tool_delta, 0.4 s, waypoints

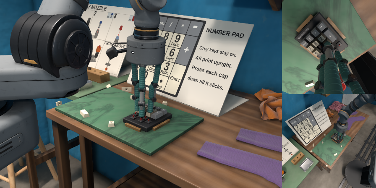R 8 358 780, -3 100 -1, 76 2 -65, 27. Camera 1197, 0 37 93, 100 -1 0

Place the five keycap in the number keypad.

R528464489498502471500
